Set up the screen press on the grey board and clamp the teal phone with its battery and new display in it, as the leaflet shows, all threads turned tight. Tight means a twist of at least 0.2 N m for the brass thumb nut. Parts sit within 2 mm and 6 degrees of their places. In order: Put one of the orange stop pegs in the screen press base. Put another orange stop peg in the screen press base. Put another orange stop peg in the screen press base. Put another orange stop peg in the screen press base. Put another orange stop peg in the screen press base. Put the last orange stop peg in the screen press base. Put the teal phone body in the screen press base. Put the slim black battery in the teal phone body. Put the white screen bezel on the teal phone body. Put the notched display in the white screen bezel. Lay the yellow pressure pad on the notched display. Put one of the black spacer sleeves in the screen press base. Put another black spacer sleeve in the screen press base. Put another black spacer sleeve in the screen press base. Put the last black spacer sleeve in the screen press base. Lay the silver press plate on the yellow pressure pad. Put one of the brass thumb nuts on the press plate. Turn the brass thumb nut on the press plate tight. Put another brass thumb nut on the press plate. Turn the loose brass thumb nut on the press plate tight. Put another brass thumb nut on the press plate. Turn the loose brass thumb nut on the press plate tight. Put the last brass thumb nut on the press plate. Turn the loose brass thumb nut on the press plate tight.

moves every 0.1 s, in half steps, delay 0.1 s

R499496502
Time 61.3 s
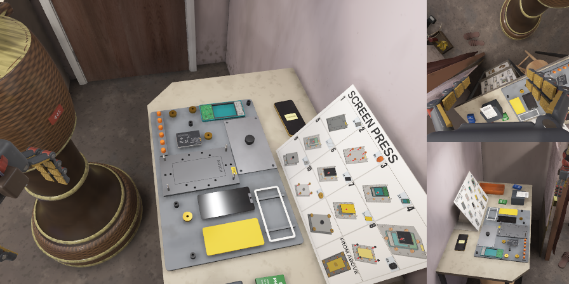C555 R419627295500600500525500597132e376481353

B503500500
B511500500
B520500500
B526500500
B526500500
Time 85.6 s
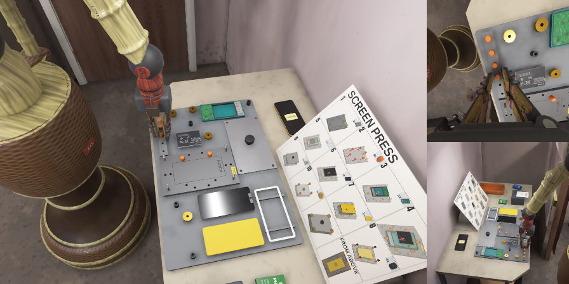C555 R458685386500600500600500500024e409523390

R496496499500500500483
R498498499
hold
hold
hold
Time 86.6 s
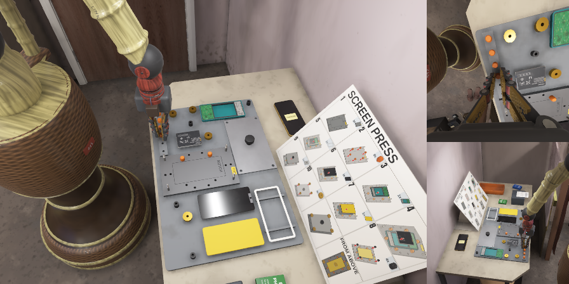C555 R458685386500600500600500500012e409523390

hold
hold
R498478499
R499456496
R503434481
R507430461
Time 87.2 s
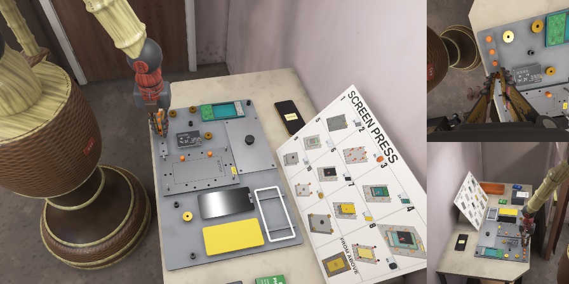C555 R458677385500600500600500500012e403519390

R516444434
R523468412
R526488400
R526502400
R522518410
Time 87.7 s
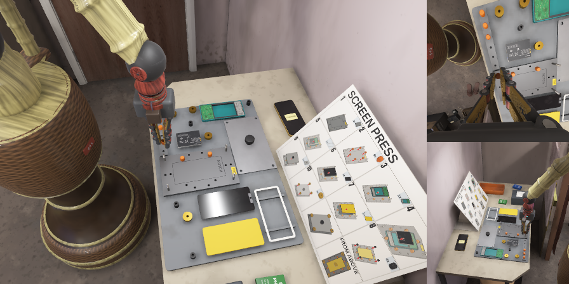C555 R464670364500600502600500500012e403518381

R518532423
R509542448
R505542470
R501534487
R499520496
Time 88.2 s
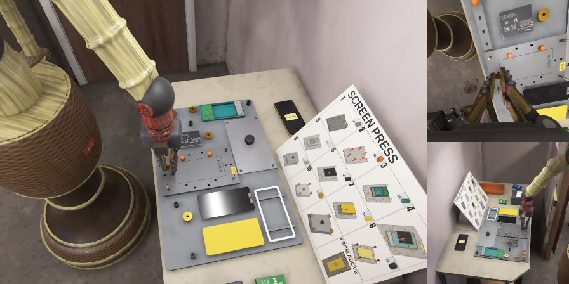C555 R468680351500600501600500500012e411525373

R498508500
hold
hold
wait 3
R498502499
R498506499500498500500
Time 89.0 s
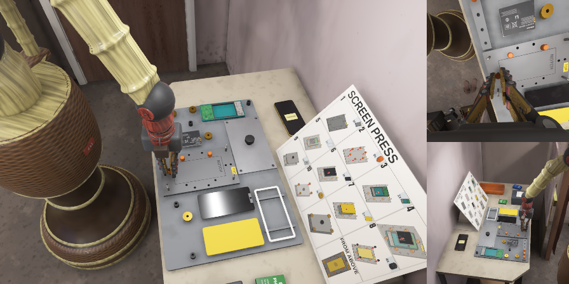C555 R468681351500600500600500500012e412526372

R498508500500484500500
R498506500500472498500
R498508500500466498500
R498510499500468500500
R498506499500478500500
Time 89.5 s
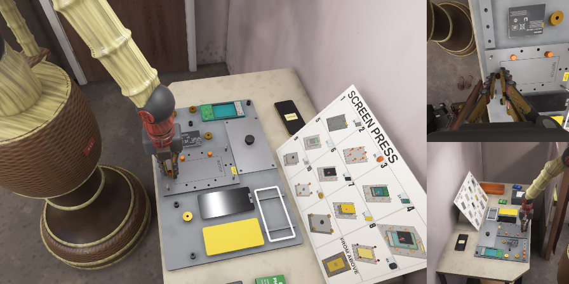C555 R468684351500600500598500520011e414528372

hold
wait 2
R498500500500500500510
R498500500500500500509
hold
hold
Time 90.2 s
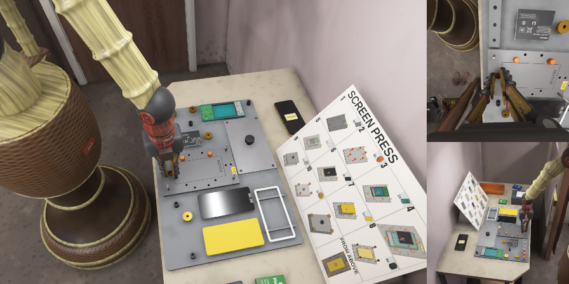C555 R468684351500600500596500526011e414528372

hold
hold
hold
hold
hold
hold
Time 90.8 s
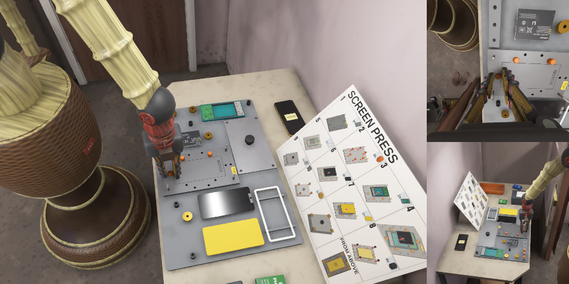C555 R468685351500600500596500526020e414528372

R498476499
R497456503500502500504
R492442525500504500500
R484444552500506500500
R481460577500510500500
